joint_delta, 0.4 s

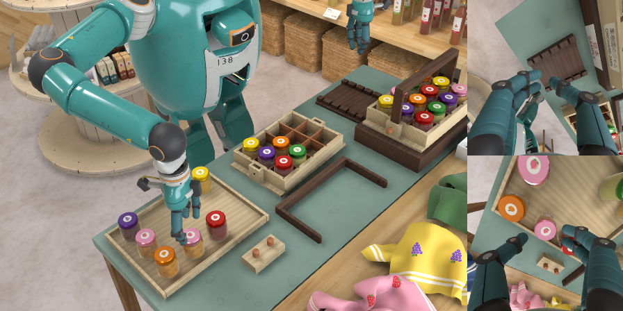R joints 76 85 -73 86 99 -77 -110, 478 -449 903, -2 3 -100, -63 78 3, 54, tips 0 -36 146, 12 34 146, -12 35 146. L joints 79 93 -65 132 -83 82 28, 340 296 961, -1 0 -100, 87 -50 -1, 12, tips 0 15 146, 12 -14 147, -12 -14 146. Torso joints 468. Base. Camera 1131 -807 1711, -60 46 -65, 66 74 -8

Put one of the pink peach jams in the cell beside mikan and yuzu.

R496497499501496505504501t500500500i500499500m500501500 L500500500500500500500501t500500500i500501500m500501500
